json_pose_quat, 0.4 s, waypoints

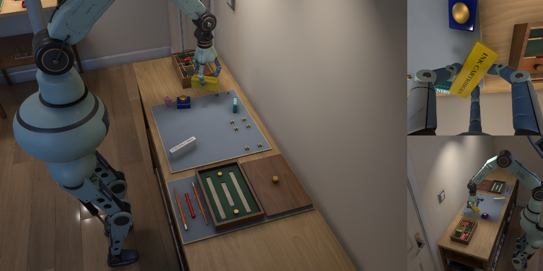R 524 65 111, 0 0 -100, 58 82 0, 48, tips 0 -35 147, 27 16 146, -26 15 146. Base. Camera 182 -1165 952, 19 72 -67, 96 -28 -3
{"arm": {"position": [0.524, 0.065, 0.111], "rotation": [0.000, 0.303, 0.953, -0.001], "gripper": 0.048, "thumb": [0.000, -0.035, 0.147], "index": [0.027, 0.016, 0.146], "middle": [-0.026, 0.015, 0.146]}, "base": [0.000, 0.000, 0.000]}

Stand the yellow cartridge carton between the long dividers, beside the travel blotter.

{"arm": {"position": [0.520, 0.123, 0.111], "rotation": [0.000, 0.450, 0.893, 0.001], "gripper": 0.034, "thumb": [0.000, -0.030, 0.146], "index": [0.028, 0.013, 0.146], "middle": [-0.028, 0.013, 0.146]}}
